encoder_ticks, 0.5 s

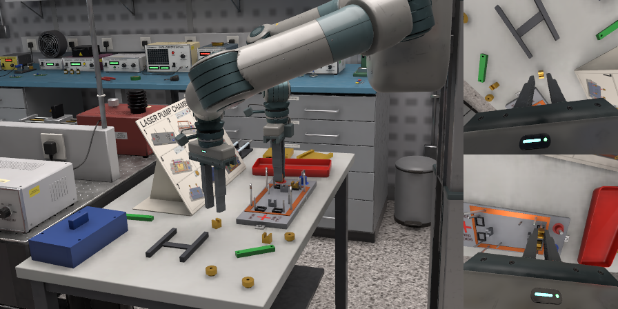R joints 73 29 -113 128 -122 77 118, 380 -101 55, 0 -1 -100, -21 -98 1, 15. L joints 76 35 -106 108 -110 71 132, 525 156 64, 0 0 -100, 80 -60 0, 32. Torso joints 875. Base. Camera 223 1533 633, 17 -94 -29, -99 -16 -5
2874,2373,767,3499,663,2921,3390,15,2915,2445,839,3281,802,2860,3549,32,875,0,0,2048

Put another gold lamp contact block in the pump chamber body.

2867,2371,762,3492,653,2916,3389,8,2915,2445,839,3282,802,2860,3549,32,875,0,0,2048
